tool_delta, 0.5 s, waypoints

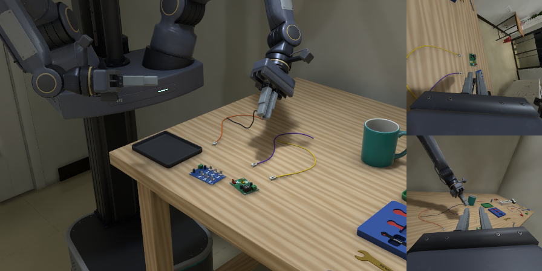R -124 377 1029, 100 4 4, 6 -35 -94, 22. L 132 480 1069, -30 59 -75, -70 -67 -25, 7. Camera 602, -1 45 89, 100 3 0

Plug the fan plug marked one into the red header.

R476515550516506482500 L510512501507510460493
